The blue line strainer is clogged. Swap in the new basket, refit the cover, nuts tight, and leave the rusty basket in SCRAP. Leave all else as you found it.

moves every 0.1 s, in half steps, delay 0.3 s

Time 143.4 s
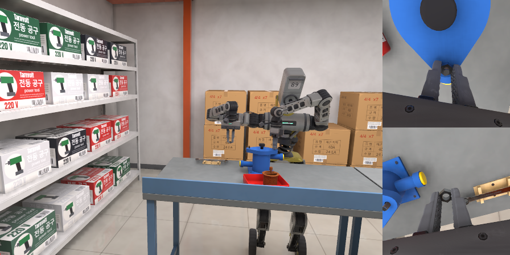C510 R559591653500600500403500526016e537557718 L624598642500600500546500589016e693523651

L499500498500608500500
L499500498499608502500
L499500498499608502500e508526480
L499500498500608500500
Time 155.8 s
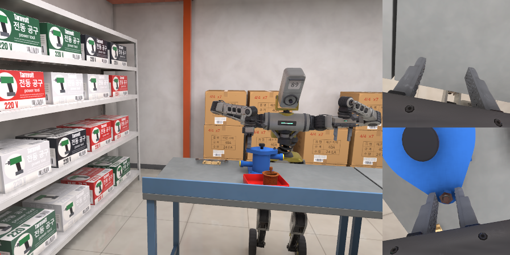C510 R588598648500600500474500403026e544543705 L714581627500600500401500515060e774553657

R500498500500392500500
R500500500500392500500
R500500500500392500500
R500500500500392500500e501502498
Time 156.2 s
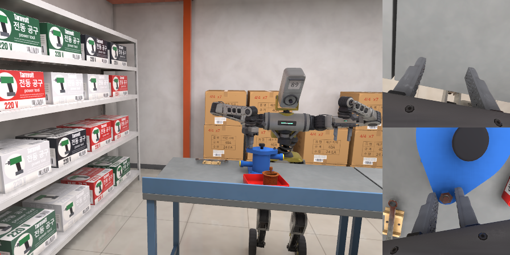C510 R588598648500600500545500411026e543546704 L714581627500600500401500515060e774553657

R500500500500394500500
R500500500500394500500
R500500500500392500500
R500500500500392500500
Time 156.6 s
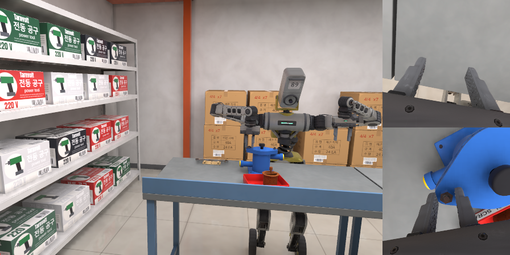C510 R588598648500600500596500473026e543547704 L714581627500600500401500515060e774553657

R500500500500392500500e501504498
R500500500500392500500
R500498500500392500500
R500500500500394500500
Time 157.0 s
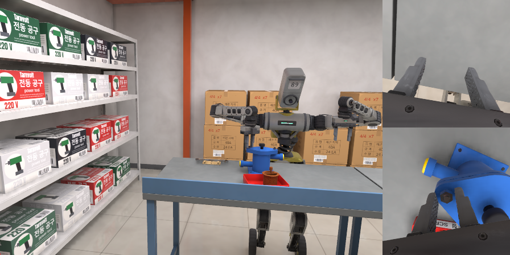C510 R588597648500600500585500552026e542550703 L714581627500600500401500515060e774553657

R500500500500394500500e501502498
R500500500500392500500
R500500500500392500500
R500500500502392501500
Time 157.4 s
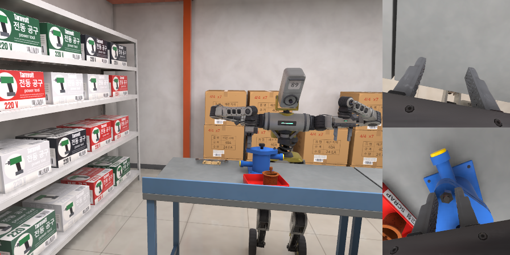C510 R588597648500600499520501598026e542551703 L714581627500600500401500515060e774553657

R500500500502392501500e501502496
R500500500500392500500
R500500500500394500500
R500500500500396500500
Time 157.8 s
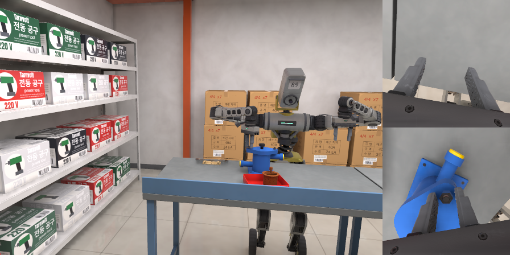C510 R588597648500600500441500581026e542553702 L714581627500600500401500515060e774553657

R501498498500406500500e501500498
R500500500500422500500
R500500500500454500500
hold
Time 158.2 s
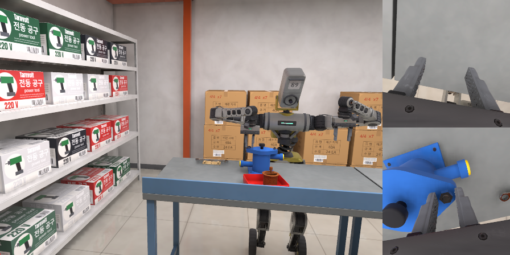C510 R588597648500600500401500513026e541554702 L714581627500600500401500515060e774553657

hold
R500500500500500500474
hold
hold
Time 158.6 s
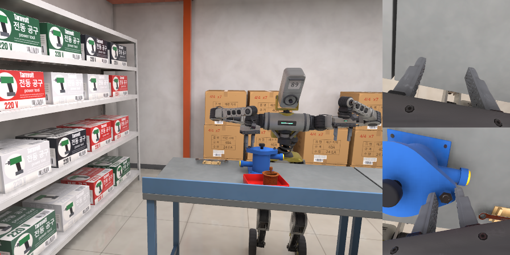C510 R588597648500600500403500476026e541554702 L714581627500600500401500515060e774553657

hold
hold
hold
R500500500500546500500
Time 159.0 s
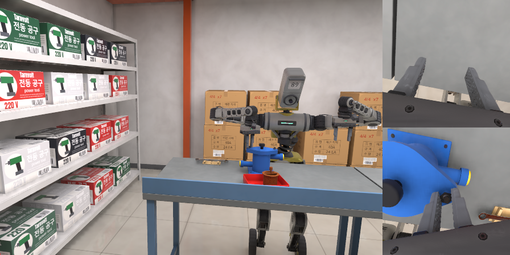C510 R588597648500600500403500475016e541554702 L714581627500600500401500515060e774553657

R500500500500592500500
R500500500500606500500e501490502
R500500500500608500500
R500500500500608500500
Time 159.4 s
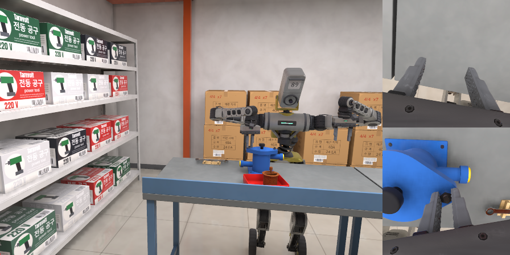C510 R588597648500600500400500500016e541554702 L714581627500600500401500515060e774553657

R500500500500606500500
R500500500500608500500e501490502
R500500500500608500500
R500500500500608500500
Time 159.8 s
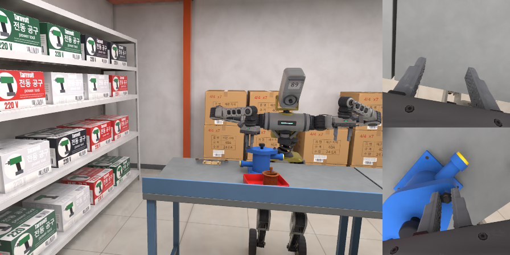C510 R588597648500600500432500573016e542553702 L714581627500600500401500515060e774553657

R500500500500608500500
R500500500500608500500e504488501
R501500498500606500500
R501500498500606500500
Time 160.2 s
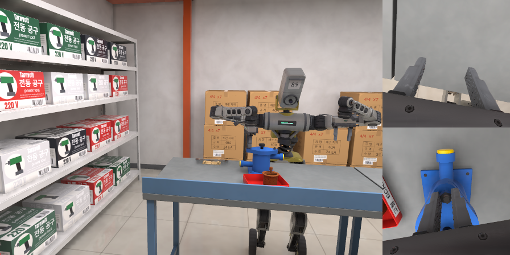C510 R588597648500600500507500600016e542552703 L714581627500600500401500515060e774553657

R501500498500608500500
R501500498499608502500e501488502
R501500498499608502500
R501500498500608500500
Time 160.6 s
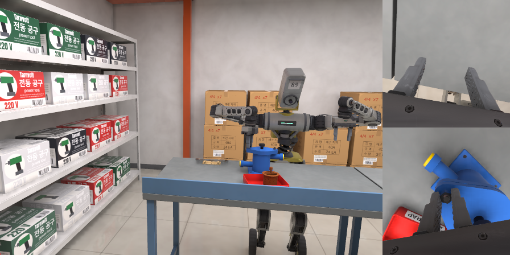C510 R588597648500600500578500563016e542550703 L714581627500600500401500515060e774553657

R501500498498608499500
R501500498500608500500e501490504
R499500498500608500500
R499500498499608502500
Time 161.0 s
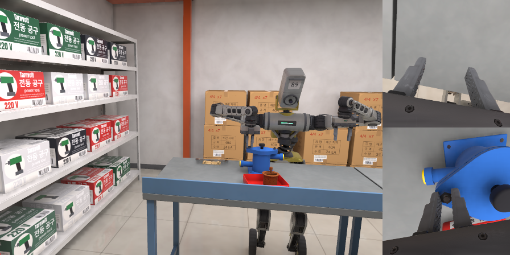C510 R588597648500600501599500485016e542548703 L714581627500600500401500515060e774553657

R499500498499606502500e503486503
R498500499499606502500
R498500499499606502500
R498500499500596500500
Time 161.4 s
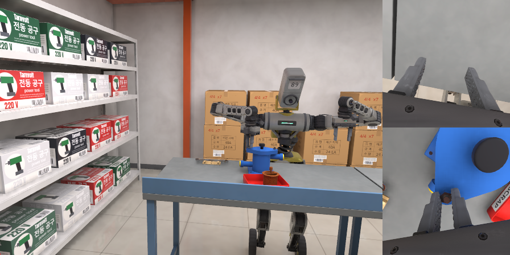C510 R588597648500600501556500417016e543546704 L714581627500600500401500515060e774553657

R498500499500578500510
R498500499499544502500
R500500500499514502500
R500500500500502500500
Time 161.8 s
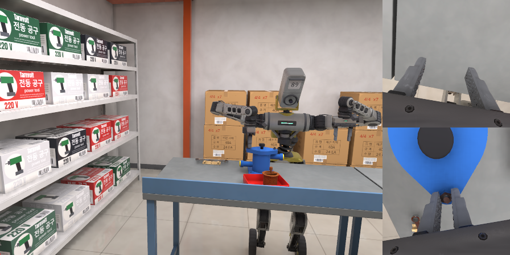C510 R588598648501600500485500401016e543544705 L714581627500600500401500515060e774553657

R500500500500492500500e501494502
R500500500500454500500e500498500
R500500500500414500500
R500502500500396500500
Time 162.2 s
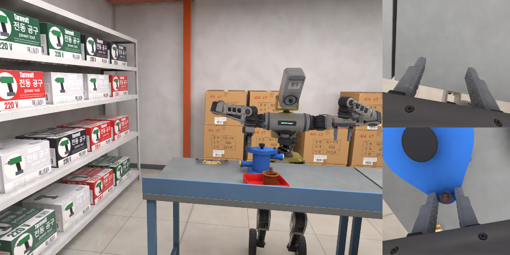C510 R588597648500600500472500404026e543544705 L714581627500600500401500515060e774553657

R500500500500392500500
R500498500500392500500e501504498
R500500500502392501500
R500500500500392500500
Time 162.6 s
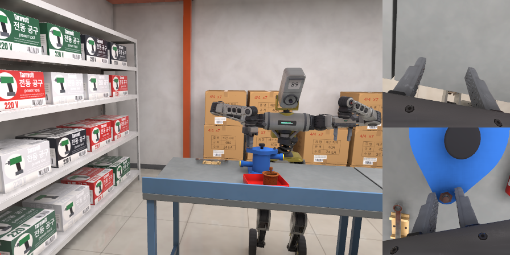C510 R588598648500600500536500407026e543545704 L714581627500600500401500515060e774553657

R500500500500392500500
R500500500500392500500e498506499
R500500500500394500500
R500500500500394500500
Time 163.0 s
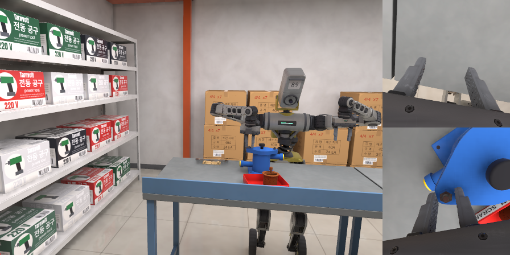C510 R588597648500600500593500463026e543547704 L714581627500600500401500515060e774553657

R500502500500392500500
R500500500500392500500e498506499
R500500500500392500500
R500500500500392500500
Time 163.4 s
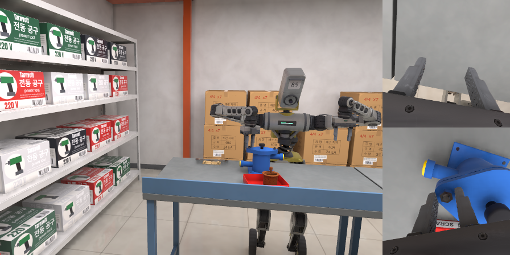C510 R588597648500600500590500543026e542549703 L714581627500600500401500515060e774553657

R500500500502394501500e498506499
R500500500500394500500
R500500500500392500500
R500500500500392500500e500500500
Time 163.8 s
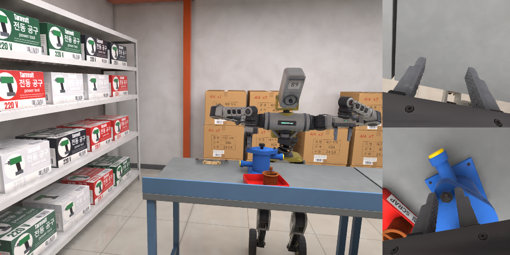C510 R588598648500600500529500596026e542551703 L714581627500600500401500515060e774553657

R500500500500392500500
R500500500500392500500
R500500500502392501500
R500500500502392501500
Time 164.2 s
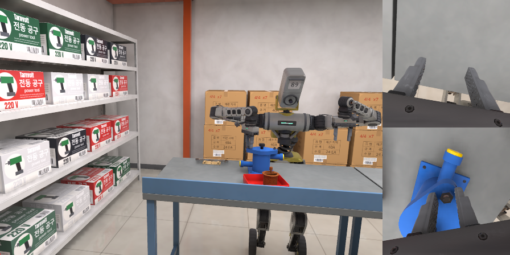C510 R588597648500600499450501587026e542552703 L714581627500600500401500515060e774553657

R500500500500396500500e500502500
R500500500500406500500
R500500500500422500500
R500500500500456500500
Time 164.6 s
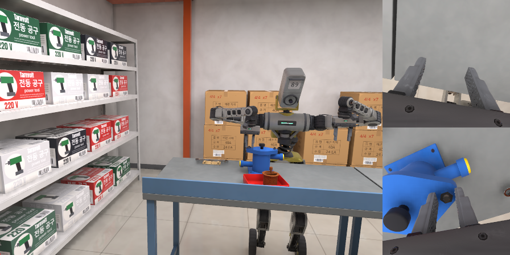C510 R588598648500600500402500522026e542554702 L714581627500600500401500515060e774553657

R500500500500486500500
hold
R500500500500500500474
hold
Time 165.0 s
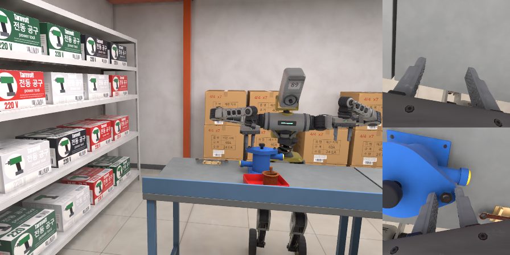C510 R588597648500600500403500476026e541555702 L714581627500600500401500515060e774553657

hold
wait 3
R500500500500546500500
R500500500500592500500
R500500500500606500500e501490502
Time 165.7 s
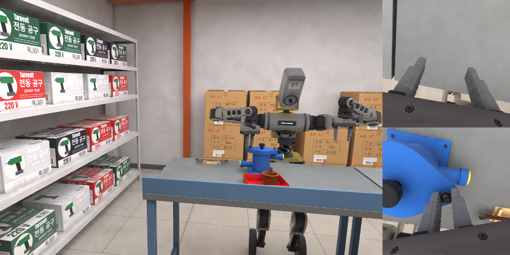C510 R588598648500600500403500476016e541555702 L714581627500600500401500515060e774553657

R500500500500608500500
R500500500500608500500
R500500500500606500500e501490502
R500500500500606500500
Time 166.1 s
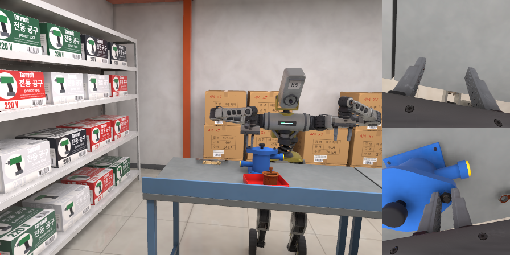C510 R588598648500600500405500530016e542554702 L714581627500600500401500515060e774553657

R500500500500608500500
R500500500500608500500
R500500500500608500500e501490502
R500500500500608500500
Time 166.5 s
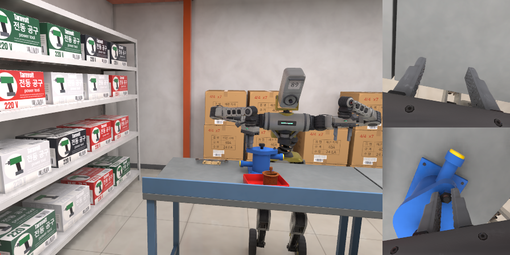C510 R588598648500600500457500590016e542552703 L714581627500600500401500515060e774553657

R500500500499608502500
R500500500499608502500
R501500498500608500500e504486501
R501500498500608500500
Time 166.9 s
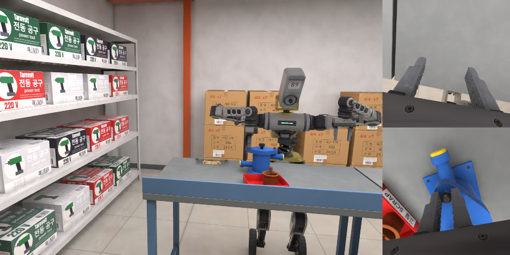C510 R588598648500600500537500593016e542551703 L714581627500600500401500515060e774553657

R501500498498606499500
R501500498498606499500
R500500500500608500500
R500500500500608500500e503486503
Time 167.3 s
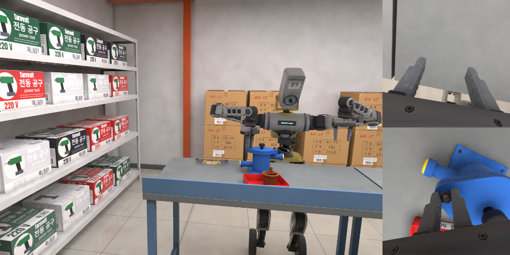C510 R588598648500600501593500536016e542549703 L714581627500600500401500515060e774553657

R500500500500608500500
R500500500500608500500
R498500499500608500500
R498500499500608500500e504490501
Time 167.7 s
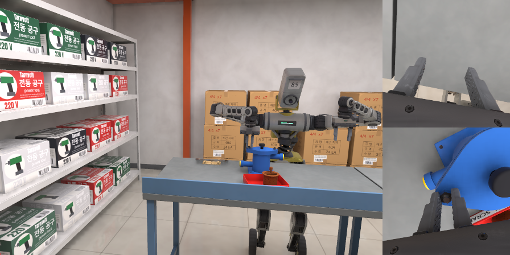C510 R588598648500600500590500456016e543547704 L714581627500600500401500515060e774553657

R498500499500606500500
R498500499500594500500
R500500500502576501510
R500500500502544501500
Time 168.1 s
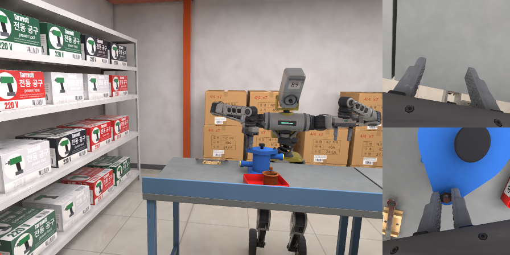C510 R588598648501600500528500404016e543545705 L714582627500600500401500515060e774553657

R500500500500516500500
hold
R500500500500492500500
R500500500500452500500e502496501
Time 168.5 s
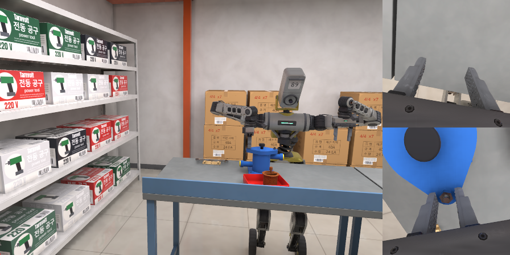C510 R588598648500600501473501404026e543544704 L714581627500600500401500515060e774553657

R500500500500412500500
R500500500500396500500
R498500499500394500500
R500500500500394500500
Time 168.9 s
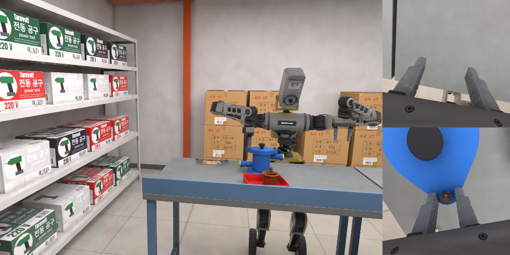C510 R588598648500600500487500401026e543544705 L714582627500600500401500515060e774553657

R500500500500394500500e498504499
R500500500500392500500
R500500500500392500500
R500500500500392500500
